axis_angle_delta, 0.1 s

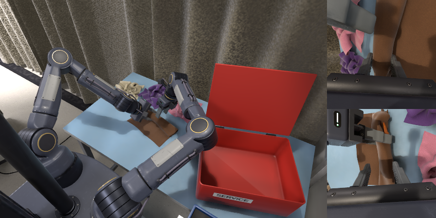R 540 -49 88, -19 27 -94, 95 -18 -24, 50. L 543 16 32, 58 -29 -76, -76 14 -64, 38. Base. Camera -66 -451 868, 59 38 -72, 54 -84 0

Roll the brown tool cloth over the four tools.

right position: 0.5 0.4 -0.4; rotation: 0.16 0.99 0.00 4.8
left position: -0.1 0.1 0.1; rotation: -0.17 -0.99 0.00 6.5; gripper: 3.7
base: 0.0 0.0 0.0
